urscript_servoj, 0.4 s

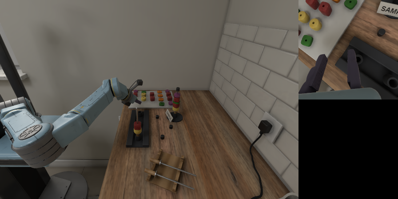R joints 46 81 100 115 94 -62 52, 612 127 90, 54 51 -67, 68 -73 0, 40. Torso joints 498. Camera 669 -560 503, 0 87 -50, 100 0 1
servoj([0.8037, 1.4108, 1.7484, 2.0092, 1.6486, -1.0902, 0.8996])
rq_move(112)
set_torso([0.498])

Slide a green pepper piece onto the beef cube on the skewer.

servoj([0.6119, 1.4907, 1.7733, 1.8200, 1.8284, -1.0845, 0.5116])
